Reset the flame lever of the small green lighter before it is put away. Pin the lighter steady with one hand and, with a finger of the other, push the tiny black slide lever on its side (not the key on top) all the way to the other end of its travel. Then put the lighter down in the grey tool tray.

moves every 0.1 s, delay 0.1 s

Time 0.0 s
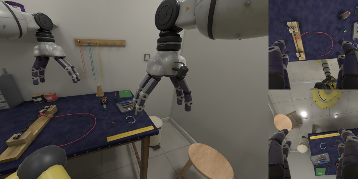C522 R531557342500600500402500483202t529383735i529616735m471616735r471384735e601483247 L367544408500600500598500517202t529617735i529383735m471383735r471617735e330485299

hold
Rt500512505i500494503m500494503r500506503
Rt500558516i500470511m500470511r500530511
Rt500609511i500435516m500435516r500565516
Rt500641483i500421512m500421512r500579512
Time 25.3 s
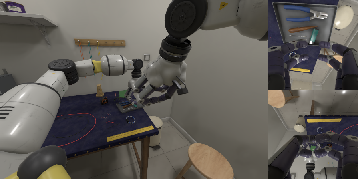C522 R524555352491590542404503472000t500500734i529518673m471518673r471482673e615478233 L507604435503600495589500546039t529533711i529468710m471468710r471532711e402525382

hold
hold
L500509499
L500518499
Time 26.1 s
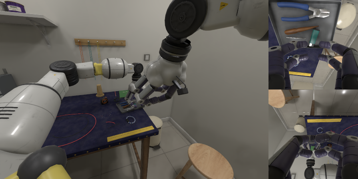C522 R524555352491590542404503472000t500500734i529518673m471518673r471482673e615478233 L507613435502600495589500546040t529533711i529468710m471468710r471532711e402527382

L500515499
L499511500
hold
L500501500
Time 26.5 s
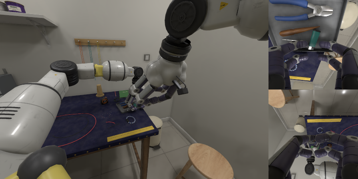C522 R524555352491590542404503472000t500500734i529518673m471518673r471482673e615478233 L507620434502600495589500546040t529533711i529468710m471468710r471532711e402527382

hold
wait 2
L500500500
L500501500
hold
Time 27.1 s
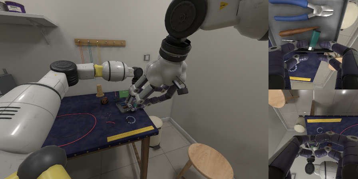C522 R524555352491590542404503472000t500500734i529518673m471518673r471482673e615478233 L507620435503600495589500546040t529533711i529468710m471468710r471532711e402527382

L500502500
hold
L500501500t500494500i500505500m500505500r500495500
L500501500
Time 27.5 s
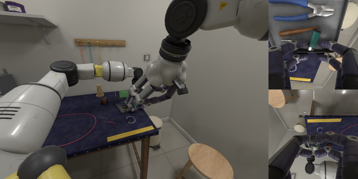C522 R524555352491590542404503472000t500500734i529518673m471518673r471482673e615478233 L507621435503600495589500546039t529533711i529468710m471468710r471532711e402527382

Lm500505500r500495500
Lt500497500i500505500m500505500r500495500
Lm500505500r500495500
Lt500497499i500505500m500505500r500495500
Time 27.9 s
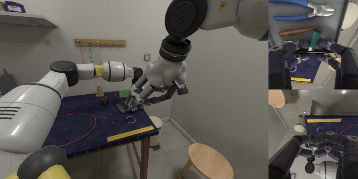C522 R524555352491590542404503472000t500500734i529518673m471518673r471482673e615478233 L507621435503600495589500546027t529526711i529474710m471474710r471526711e402528382

Lt500501499i500500501m500505500r500495500
Li500499500m500505500r500495500
L500501500t500502500m500505500r500495500
Lm500505500r500495500
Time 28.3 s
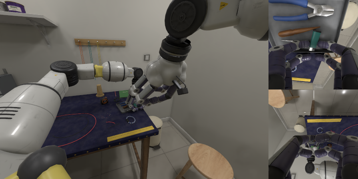C522 R524555352491590542404503472000t500500734i529518673m471518673r471482673e615478233 L507621435503600495589500546027t529527710i529475711m471480710r471520711e402528382

L500502500m500505500r500495500
Lm500505500r500495500
Lm500505500r500495500
Lm500505500r500495500
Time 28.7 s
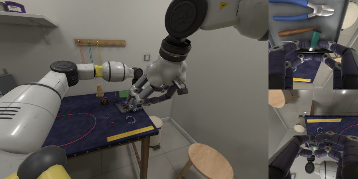C522 R524555352491590542404503472000t500500734i529518673m471518673r471482673e615478233 L507621435503600495589500546027t529527710i529474710m471486710r471514711e402528382

L500502500t500497500i500501500m500501500r500499500
Lt500495499i500504499m500502498r500497498
L500501500t500493499i500507498m500505497r500495497
Lt500494498i500508497m500507496r500493496
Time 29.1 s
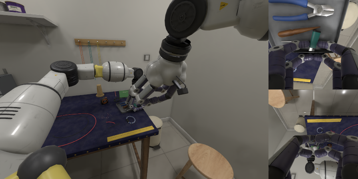C522 R524555352491590542404503472000t500500734i529518673m471518673r471482673e615478233 L507621435503600496589500546024t529524710i529475710m471488710r471511710e402528382

Lm500506497
Lt500495498i500508497m500507497r500493497
L500501500500500500500
hold
hold
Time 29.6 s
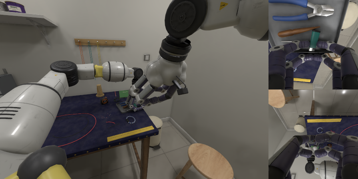C522 R524555352491590542404503472000t500500734i529518673m471518673r471482673e615478233 L507621435503600496589500546022t529523710i529476710m471489710r471510710e402528382

L500499500
L500497500
L500494500
L500490500
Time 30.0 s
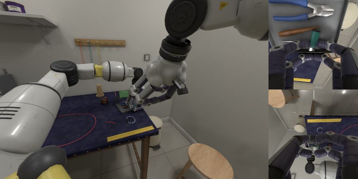C522 R524555352491590542404503472000t500500734i529518673m471518673r471482673e615478233 L507621435503600496589500546022t529523710i529476710m471489710r471510710e402527382

L500488500
L500486500
L500484500
L500482500
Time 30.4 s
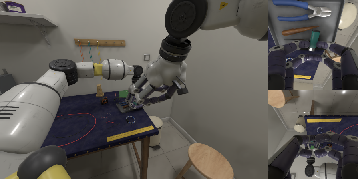C522 R524555352491590542404503472000t500500734i529518673m471518673r471482673e615478233 L507614435503600496589500546022t529523710i529476710m471489710r471510710e402524381

L500483500
L501487500e502497499
L500494500e502501501
hold
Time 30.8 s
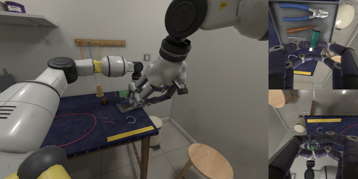C522 R524555352491590542404503472000t500500734i529518673m471518673r471482673e615478233 L508609435503600496589499546022t529523710i529476710m471489710r471510710e402523381

hold
hold
R497500506503499502500 L499492495496500498500
R493501514507498503500 L496485489492499496500
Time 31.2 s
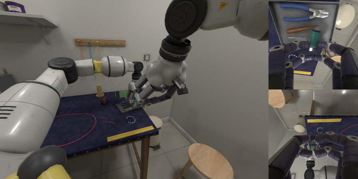C522 R524555352490590542404503472000t500500734i529518673m471518673r471482673e615478233 L507609434503600495589500546022t529523710i529476710m471489710r471510710e402523381

R490502521511497505500 L494478485488499493500
R487501526514497506500 L492476482486499492500
R486501530516497507500 L492474482484499491500e485502498
R485501531517496508500 L492474481484498491500e486499497
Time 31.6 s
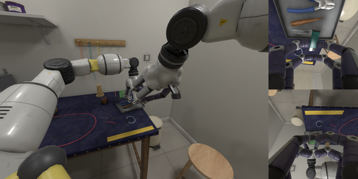C522 R519555362483582555405502469000t500500734i529518673m471518673r471482673e617480234 L505600427512597479588499547022t529523710i529476710m471489710r471510710e397524380

R485501531517496508500 L492474481484498492500e488499497
R486501530517496508500 L492475481484499492500e490498497
R485501531517496508500 L492475481483499492500e490501498
R486502530518496508500 L492475481483499491500e489501498
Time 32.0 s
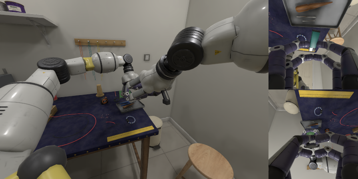C522 R512555376473566570407500464000t500500734i529518673m471518673r471482673e619482235 L503589418524588460587499549022t529523710i529476710m471489710r471510710e391523379

R487502527516496507500 L492475482484499492500e489500497
R487503522514496506500e512523518 L493476481484499492500e489504498
R490501520512497505500e525542527 L494479483486499493500e489507500
R492501518511498505500e531553530 L495484487488499494500e491505499
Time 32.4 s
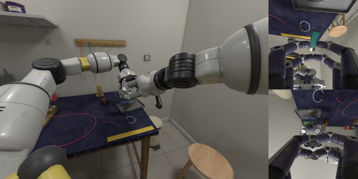C522 R506556387464549580409500459000t500500734i529518673m471518673r471482673e618485240 L500578410535575443586499552022t529523710i529476710m471489710r471510710e386524378

R494500515509498504500e527550526 L495487489490500495500e494501498
R496499510507498504500e521542520 L497489491492500496500e497498498
R498500506e514528512 L498494496
L499498499
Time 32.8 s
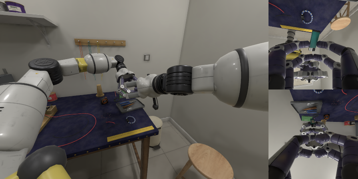C522 R504555393460539583410500457000t500500734i529518673m471518673r471482673e627502249 L499572405540565435585500552022t529523710i529476710m471489710r471510710e382524377

hold
R500499500
hold
hold
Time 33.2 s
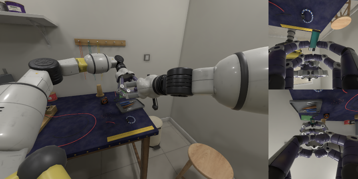C522 R504555393460538583410500457000t500500734i529518673m471518673r471482673e629505250 L499572405540565435585500552022t529523710i529476710m471489710r471510710e382524377

R506495488e515511497 L502506505504501502500
R513489475e529520492 L505513511509501505500
R523483462498501499500e538523485 L508518516513501508500
R526480457494501498500e534512478 L508521518515501509500
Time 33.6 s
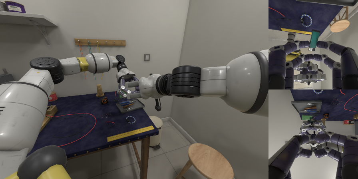C522 R507552386460538584410500457000t500500734i529518673m471518673r471482673e634509249 L500576408536571439586500551022t529523710i529476710m471489710r471510710e384523377

R529482460488502496500e523498477 L508522519516501509500
R529485466482503494500e509484479 L508521518516501509500
R530487467478504493500 L507522518516502509500
R530486466476504492500 L508522518517502509500
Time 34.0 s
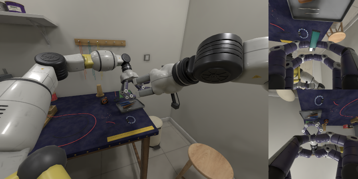C522 R520546370466553577408498461000t500500734i529518673m471518673r471482673e645510240 L503586417526585455587500550022t529523710i529476710m471489710r471510710e392517376

R531486467476504492500 L508524520518501510500
R527488471478504493500 L509524520518501510500
R521492478482504494500 L508528520517501509500
R514494484486503495500 L508531520517501508500
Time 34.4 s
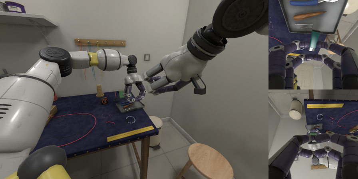C522 R533542355476578558406495468000t500500734i529518673m471518673r471482673e643500234 L506598427511597477588501547022t529523710i529476710m471489710r471510710e403510375

R508496491492502496500 L507532517515501507500e512495499
R503498496 L507530514511501505500
L504526511508501503500
R499501500499500499500 L502521508506500502500
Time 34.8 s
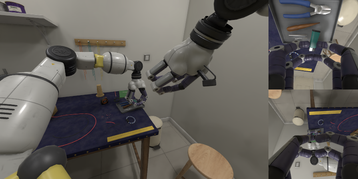C522 R535541353479582553405496469000t500500734i529518673m471518673r471482673e641498234 L508610433503599490589502546022t529523710i529476710m471489710r471510710e408510375

R500500500 L502511504504500501500
L501504502503500500500
hold
hold
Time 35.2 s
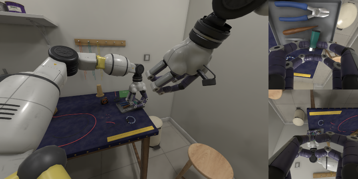C522 R535541353480583552405496469000t500500734i529518673m471518673r471482673e640498234 L508614435502600495589501546022t529523710i529476710m471489710r471510710e410510375

L500500500
L500502500
L500504500
L500506500
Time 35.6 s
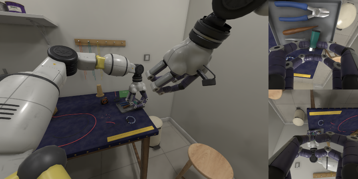C522 R535541353480583552405496469000t500500734i529518673m471518673r471482673e640498234 L508615435502600495589500546022t529523710i529476710m471489710r471510710e409510375

L500506500
L500506500
L500506500
L500506500
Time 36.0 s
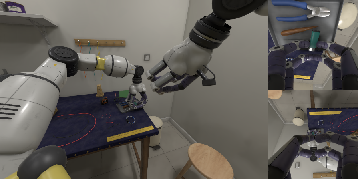C522 R535541353480583552405496469000t500500734i529518673m471518673r471482673e640498234 L508617435502600495589500546022t529523710i529476710m471489710r471510710e410511376

L500505500
L500505500
L500505500
L500505500
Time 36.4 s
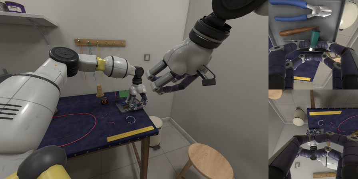C522 R535541353480583552405496469000t500500734i529518673m471518673r471482673e640498234 L508619435502600495589500546022t529523710i529476710m471489710r471510710e410511376

L500504500
L500503500
L500502500
L500502500
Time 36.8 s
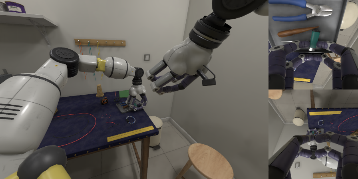C522 R535541353480583552405496469000t500500734i529518673m471518673r471482673e640498234 L508621435502600495589500546022t529523710i529476710m471489710r471510710e410512376

L500502500
hold
L500500500
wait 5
Lt500496498i500506497m500505497r500495497
Lt500498499i500503499m500502499r500498499
